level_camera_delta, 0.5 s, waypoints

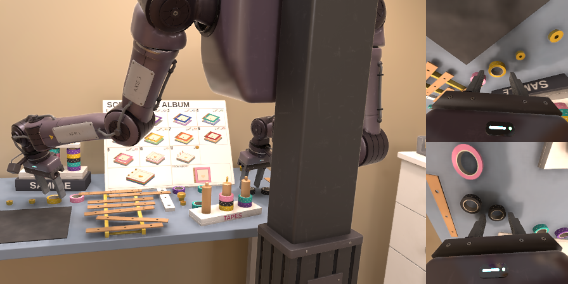R 138 444 1295, -14 97 22, -84 0 -54, 50. L -457 440 1159, 16 94 30, -88 0 47, 57. Base. Camera 472, 1 23 97, 100 -4 0

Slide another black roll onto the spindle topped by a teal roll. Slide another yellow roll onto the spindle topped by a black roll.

R501514500501501499500 L501515500499500501500 B500501500
